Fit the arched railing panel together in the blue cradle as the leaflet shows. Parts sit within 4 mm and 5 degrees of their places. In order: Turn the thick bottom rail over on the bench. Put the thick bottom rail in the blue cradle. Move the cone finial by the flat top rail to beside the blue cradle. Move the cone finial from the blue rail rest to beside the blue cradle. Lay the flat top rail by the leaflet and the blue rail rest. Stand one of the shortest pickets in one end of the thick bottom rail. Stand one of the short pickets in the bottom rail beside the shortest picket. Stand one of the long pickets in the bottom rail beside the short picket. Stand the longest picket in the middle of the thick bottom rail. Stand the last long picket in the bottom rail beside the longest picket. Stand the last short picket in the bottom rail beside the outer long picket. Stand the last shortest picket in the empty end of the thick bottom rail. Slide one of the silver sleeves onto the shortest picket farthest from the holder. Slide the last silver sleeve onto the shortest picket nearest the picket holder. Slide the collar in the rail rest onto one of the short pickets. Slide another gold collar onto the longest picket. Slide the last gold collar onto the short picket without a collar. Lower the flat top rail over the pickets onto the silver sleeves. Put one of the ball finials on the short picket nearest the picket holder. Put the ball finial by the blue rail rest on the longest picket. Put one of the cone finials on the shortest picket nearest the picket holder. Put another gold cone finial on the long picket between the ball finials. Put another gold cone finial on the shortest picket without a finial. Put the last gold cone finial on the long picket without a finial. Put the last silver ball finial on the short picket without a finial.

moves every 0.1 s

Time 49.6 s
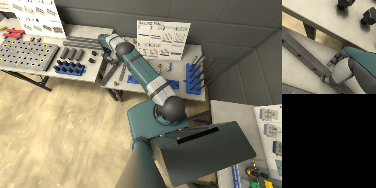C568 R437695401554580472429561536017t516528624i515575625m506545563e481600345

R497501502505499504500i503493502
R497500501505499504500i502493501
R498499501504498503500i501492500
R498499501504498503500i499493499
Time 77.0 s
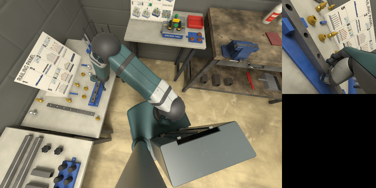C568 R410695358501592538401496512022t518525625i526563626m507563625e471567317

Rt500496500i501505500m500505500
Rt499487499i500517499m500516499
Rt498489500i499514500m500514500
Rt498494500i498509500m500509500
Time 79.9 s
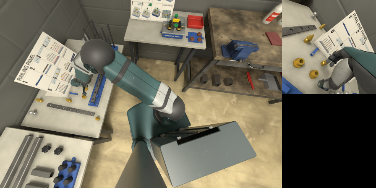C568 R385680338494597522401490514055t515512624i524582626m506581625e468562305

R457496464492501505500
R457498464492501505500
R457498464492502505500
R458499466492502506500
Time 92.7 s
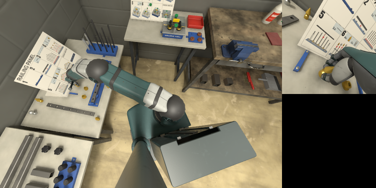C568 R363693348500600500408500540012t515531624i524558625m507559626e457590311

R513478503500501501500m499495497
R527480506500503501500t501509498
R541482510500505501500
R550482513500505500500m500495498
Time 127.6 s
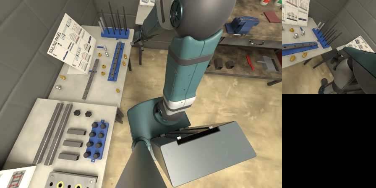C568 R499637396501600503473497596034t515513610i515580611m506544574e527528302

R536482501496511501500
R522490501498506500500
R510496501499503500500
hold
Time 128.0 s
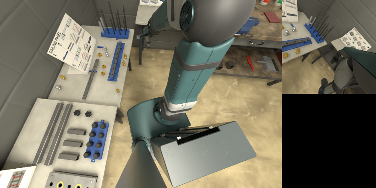C568 R508632395500600500483500598034t515513610i515580611m506544574e529527298

hold
hold
hold
R501500501
hold
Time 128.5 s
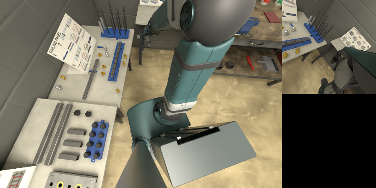C568 R509632396500600500483500599034t515513610i515580611m506544574e529527298

hold
hold
B502500498
B508500491
B516500481
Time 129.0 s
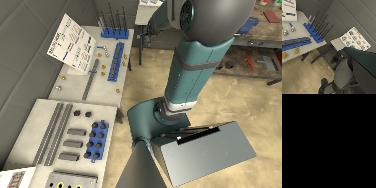C568 R509632396500600500483500599034t515513610i515580611m506544574e529527299

B525499470
R501501502 B534499461
R501501501 B542498452
B549498444
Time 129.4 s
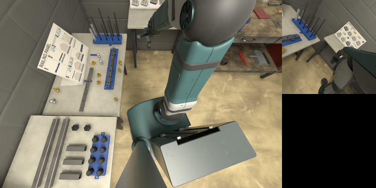C568 R509632396500600500483500599034t515513610i515580611m506544574e529527298

B556497436
R501500501 B562496430
B567495423
B570495420
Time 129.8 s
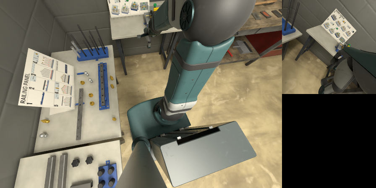C568 R509632396500600500483500599034t515513610i515580611m506544574e530527298

B572495418
R501500500 B574494415
B575494414
B575494416
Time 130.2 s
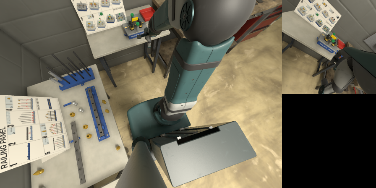C568 R509632396500600500483500599034t515513610i515580611m506544574e530527298

B573494419
B570494421
B565495426
B560496432
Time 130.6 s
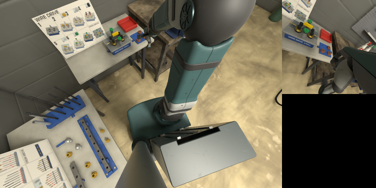C568 R509632396500600500483500599034t515513610i515580611m506544574e530527298

B555496439
B548497446
R500500499 B541497454
B533498464
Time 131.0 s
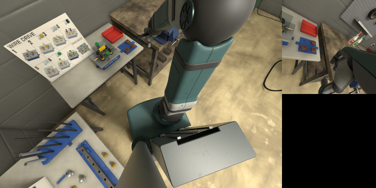C568 R509632396500600500483500599034t515513610i515580611m506544574e530527297

B525499474
B515499485
R499499499
B501499500
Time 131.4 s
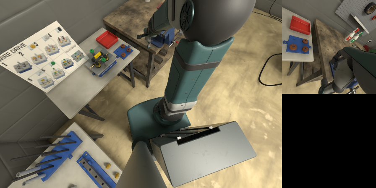C568 R509632396500600500483500599034t515513610i515580611m506544574e529527297

B500499506
B501499513
B501499521
B502499528
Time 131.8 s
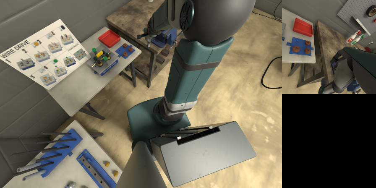C568 R509632396500600500483500599034t515513610i515580611m506544574e529527298

B502499535
B503499542
R499500500 B504499548
B504499553
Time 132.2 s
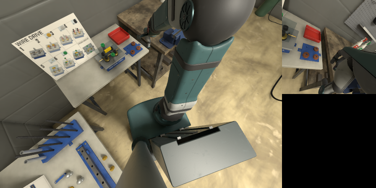C568 R508632396500600500483500599034t515513610i515580611m506544574e529527298

B504499559
B505499564
B506499569
R499500500500499500500 B506499574
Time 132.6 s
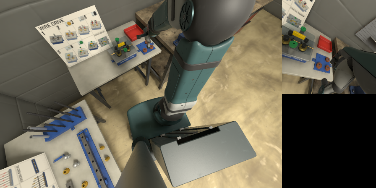C568 R508632396500600500483500599034t515513610i515580611m506544574e529527298

B506499578
B506499581
R500500500500500500500 B506499585
B507499588
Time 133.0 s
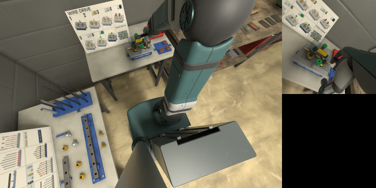C568 R508632396500600500483500598034t515513610i515580611m506544574e529527298

B507499590
B507499593
B507499594
B508499594
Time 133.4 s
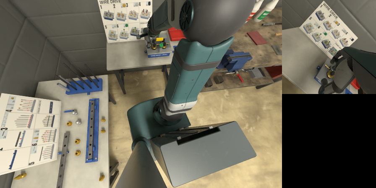C568 R508632396500600500483500598034t515513610i515580611m506544574e529527298

B508499594
B508499595
B508499595
B507499593
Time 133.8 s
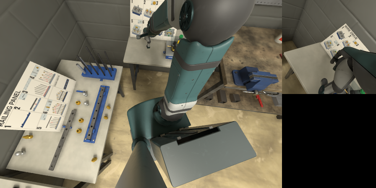C568 R508632396500600500483500598034t515513610i515580611m506544574e529527298

B507499591
B507499588
B507499585
B506499583
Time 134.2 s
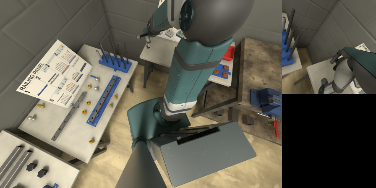C568 R508632396500600500483500598034t515513610i515580611m506544574e529527298

B506499578
B506499573
B506499568
B506499565
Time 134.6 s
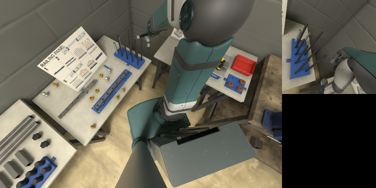C568 R508632396500600500483500598034t515513610i515580611m506544574e529527298

R500500500 B505498559
B505498553
R501500500 B504498546
B504498540
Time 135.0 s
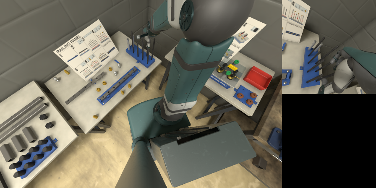C568 R508632396500600500483500598034t515513610i515580611m506544574e529527298

B504498534
B504498526
B503498520
R501500500 B502498513
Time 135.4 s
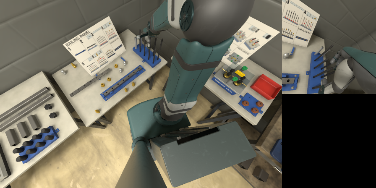C568 R508632396500600500483500598034t515513610i515580611m506544574e529527298

hold
hold
hold
hold
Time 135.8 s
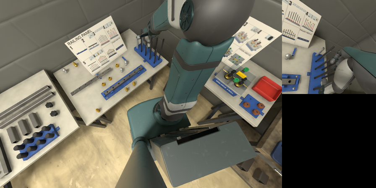C568 R509632396500600500483500598034t515513610i515580611m506544574e529527298

hold
Ri500501501 B500500500
Rt501498505i501505507m500500508
Rt502490512i502514513m499510530
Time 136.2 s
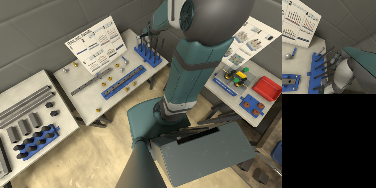C568 R509632396500600500483500598035t515512611i515582613m506543576e529527298

Rt500482513i506521512m499538547
Rt499480508i507516507m501560540
Rt499485502i506507502m501546521
Ri504503500m501527503
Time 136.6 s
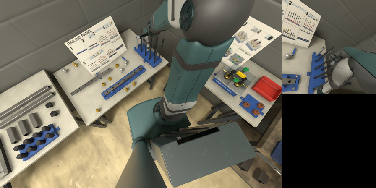C568 R509632396500600500483500598093t516491624i522604625m506595626e529527298

Rt500497499m501512499
hold
Rm500504500
Ri500502499
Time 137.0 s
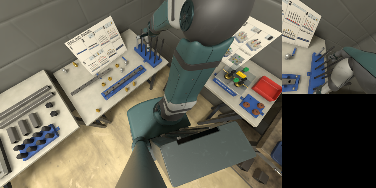C568 R509632396500600500483500598096t516488623i524604625m507606625e529527298

hold
hold
hold
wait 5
R510503503500502500500t499517502i500492500m500489500
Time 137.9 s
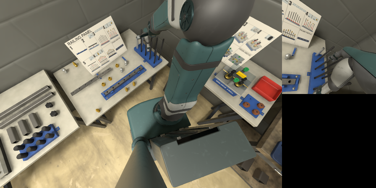C568 R509632396500600500483500599096t516489623i524602626m506606625e529527298

R521507507500505500500t499519502i500491500m500488500
R532511512500508500500i500491499m500488500
R539514514501509500500t500512500i500492499m500488500
R539518514501509500500t500511500i500489500m500488500
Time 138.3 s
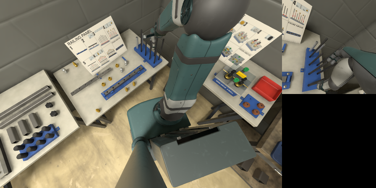C568 R522637401500600500494500600065t515509625i524589625m506589625e531529303

R534521513500508500500t500506500i500487500m500488500
R522523509t500504500i500494500m500494500
R511522505500502500500t500502500i500495500m500495500
R504515501t500502500i500497500m500496500
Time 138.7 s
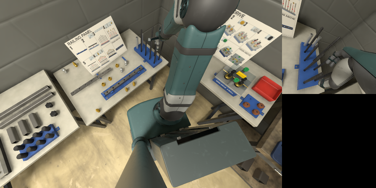C568 R529646404500600500500500600050t515515625i524579625m506580625e533532311

Ri500498500m500498500
Rt501510499i500494500m500495499
R501499500500500500500t501503500i500498500m500498500
Rt500499500i500501500m500499500
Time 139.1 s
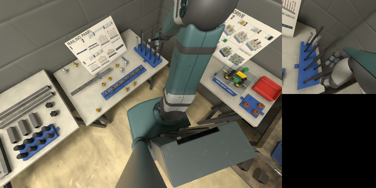C568 R529646404500600500500500600040t516520624i524575625m506576625e533532312

R500501500t500503500i500495500m500496500
R500508500i500495500
R501516501m500495500
R501525501t500504500i500495500m500496500
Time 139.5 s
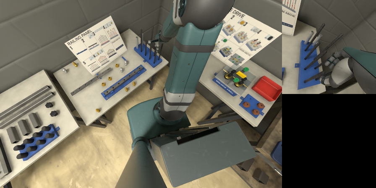C568 R529651404500600500500500600033t516523624i524571625m506572625e533533315

R500529501t500504500i500495500m500496500
R500527500i500495500m500496500
R500520500t500504500i500495500m500496500
R500511499t499504500i500495500m500496500
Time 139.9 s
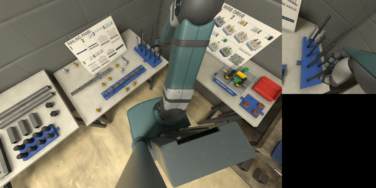C568 R529661404500600500500500600023t516527624i524564626m506567625e533537322

Rt499504500i500495500m500496500
Rt500504500i500494500m500496500
Rt500504500i500494500m500496500
Rt500504500i500494500m500496500
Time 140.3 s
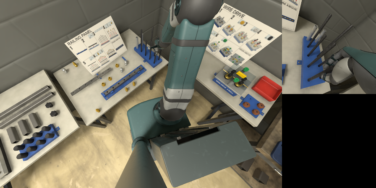C568 R529661404500600500500500600013t515532624i524557626m506562625e533538323

Rt500504500i500494500m500496500
Rt500504500i500494500m500496500
Rt500505500m500496500
Rt500499500i500499499m500496500
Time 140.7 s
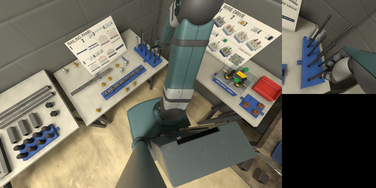C568 R529661404500600500500500600005t515535625i524552626m506558625e533538323

Rt500503499i499497499m500499500
Rt501507497i499495498m500498498
Rt501513496i499494498m500497498
Ri499494498m500496498
Rm500495498
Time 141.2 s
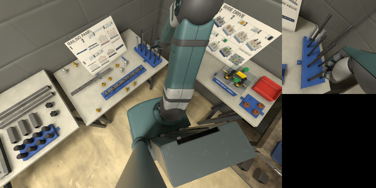C568 R529661404500600500500500600000t515538624i524549625m506558625e533538323

Rm500493497
hold
Rt501510497
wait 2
R500498500
R500496500
R500493500
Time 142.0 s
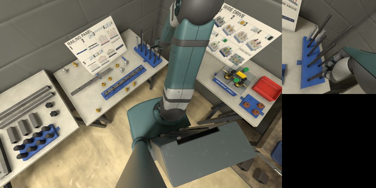C568 R529660404500600500500500600000t515538624i524548625m506558625e533537322

R500490500
R500486499
R499482499
R498478499
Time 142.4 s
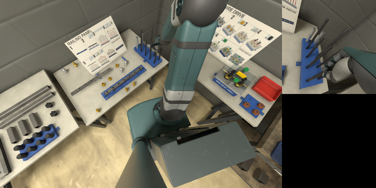C568 R529656404500600500500500600000t515538624i524548625m506558625e533535318

R495477497500499500500
R491478494500498500500i499498499m499492496
R486479491500497500500
R479483487500495500500
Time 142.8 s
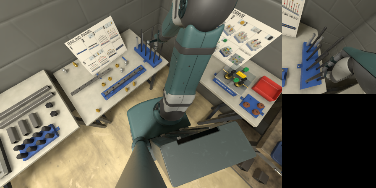C568 R526646402500600500498500600000t515538624i524549625m506558625e532531311

R472488483500493500500
R465493478499491499500
R460496475499489500500
R455499472500488500500
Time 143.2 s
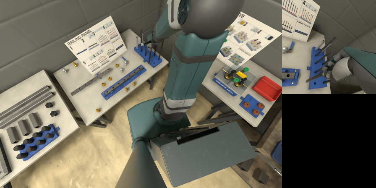C568 R513643393501600500485500599000t516538624i524549625m506558625e529529303

R452501470500487500500
R450502469500486500500
R450502469499486500500
R449502468499485500500
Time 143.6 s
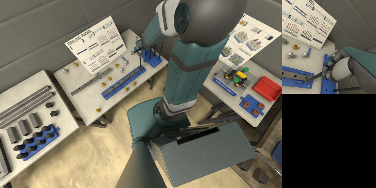C568 R495644381501600500467500594000t516538624i524549625m506558625e526527297

R449502468500485501500
R449502467500485501500
R449502467499485501500
R449502467499485501500t499509497
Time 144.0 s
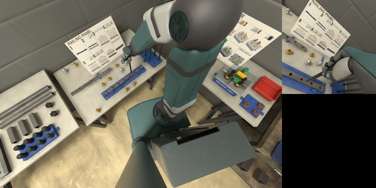C568 R478644370501600501450500587000t516538624i524549625m506558625e523527294

R449503467499486501500
R449503467499486501500
R449503466500486501500
R450503466500486501500
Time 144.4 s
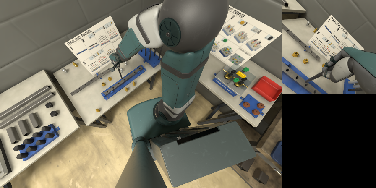C568 R459646358501600500434501575000t515538624i524549625m506558625e518528294

R451503466500486501500
R453503467499487501500
R456504469499488501500i499499500m500492496
R462504473500490501500
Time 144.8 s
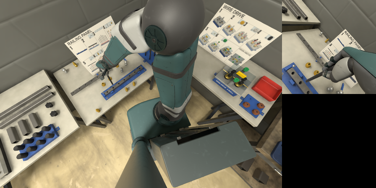C568 R439647344501600500420501560000t515538624i524549625m506558625e511529294

R468503477500492501500
R475502481500494501500
R482502486499496501500
R488501491500497500500
